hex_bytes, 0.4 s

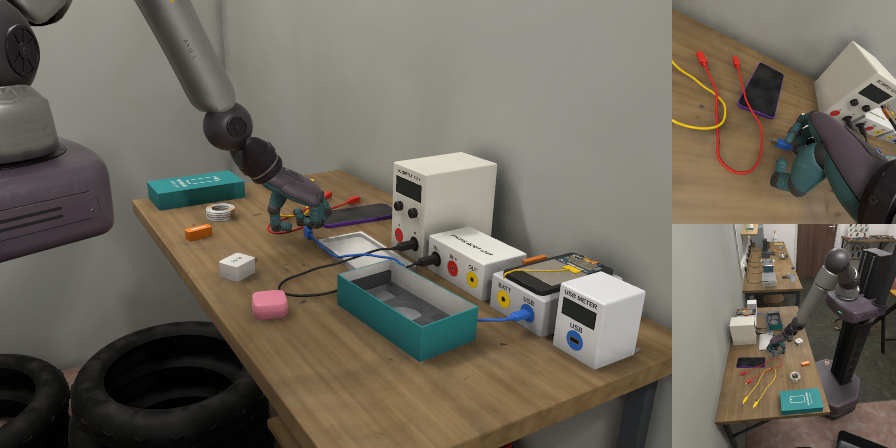R -65 396 1029, -2 99 13, 98 0 21, 14, tips 18 27 106, 17 67 107, 6 44 74, -10 40 66, -21 39 59. Base. Camera 408, 0 35 94, 100 0 0

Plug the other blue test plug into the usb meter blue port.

80A8AC82E800800800DA4800800800800800800800800800800800800800800800800800800
